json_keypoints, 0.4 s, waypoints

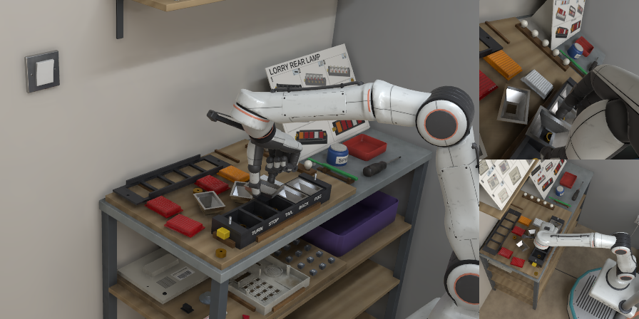R 615 82 116, 2 -2 -100, 27 -96 3, 34, tips 21 28 177, 21 104 178, 9 63 97, -14 58 86, -31 57 78. Camera -462 1258 969, 63 -63 -45, -68 -73 7
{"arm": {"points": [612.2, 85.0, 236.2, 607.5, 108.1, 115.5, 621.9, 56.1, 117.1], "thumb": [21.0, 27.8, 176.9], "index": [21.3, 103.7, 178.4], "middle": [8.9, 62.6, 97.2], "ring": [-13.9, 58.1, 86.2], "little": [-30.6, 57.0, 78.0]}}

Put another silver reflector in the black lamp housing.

{"arm": {"points": [591.4, 117.3, 226.3, 589.2, 134.3, 105.9, 592.7, 95.7, 106.7], "thumb": [21.9, 30.7, 175.7], "index": [21.6, 100.0, 178.0], "middle": [8.9, 62.6, 97.1], "ring": [-14.0, 58.3, 85.9], "little": [-30.1, 57.0, 78.0]}}
